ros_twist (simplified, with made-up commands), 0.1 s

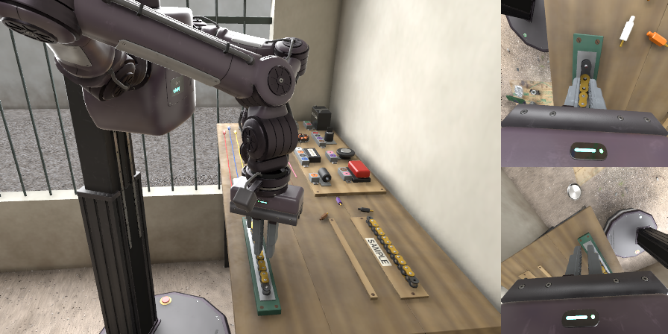R 424 -339 192, 0 0 -100, -100 9 0, 10. L 343 -59 46, 0 0 -100, 94 35 0, 15. Base. Camera 514 -845 596, -21 88 -44, 97 24 2

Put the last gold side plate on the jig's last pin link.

right_twist: {linear: {x: 0.000, y: 0.000, z: 0.000}, angular: {x: 0.00, y: 0.00, z: 0.00}}
right_gripper: {position: 0.010}
left_twist: {linear: {x: 0.000, y: 0.000, z: 0.000}, angular: {x: 0.00, y: 0.00, z: 0.00}}
left_gripper: {position: 0.000}
cmd_vel: {linear: {x: 0.000, y: 0.000}, angular: {z: 0.00}}
